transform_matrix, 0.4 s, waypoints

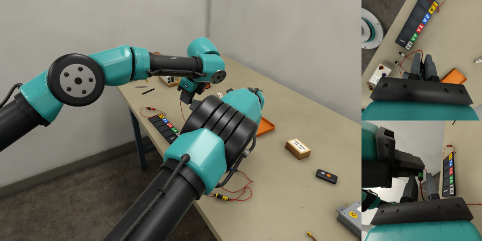R 785 -38 137, -1 100 0, 54 0 -84, 22. L 796 6 156, 1 35 -94, 100 0 1, 11. Camera 165 -393 600, 67 45 -59, 54 -84 -4
right matrix: 0.844 0.536 -0.009 0.785 0.008 0.003 1.000 -0.038 0.536 -0.844 -0.002 0.137; gripper: 0.022
left matrix: -0.002 1.000 0.005 0.796 0.937 0.000 0.349 0.006 0.349 0.005 -0.937 0.156; gripper: 0.011

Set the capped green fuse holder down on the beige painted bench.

right matrix: 0.143 0.990 -0.007 0.794 0.010 0.005 1.000 -0.047 0.990 -0.143 -0.010 0.132
left matrix: -0.002 1.000 0.007 0.796 0.937 -0.001 0.350 0.006 0.350 0.007 -0.937 0.156; gripper: 0.000
